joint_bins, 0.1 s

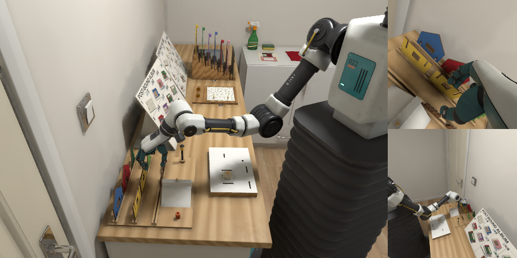R joints 26 4 81 -3 -70 11, 584 -277 112, 0 1 -100, 98 -20 0, 44, tips 15 17 125, 24 77 126, 6 76 125, -10 40 66, -21 39 59. Torso joints 457. Base. Camera 748 494 810, -31 -76 -57, -92 38 0

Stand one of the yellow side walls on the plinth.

137 126 111 118 132 142 117 128 128 128 128 128 128 128 128 128 128 128 128 128 128 128 128 128 128 128
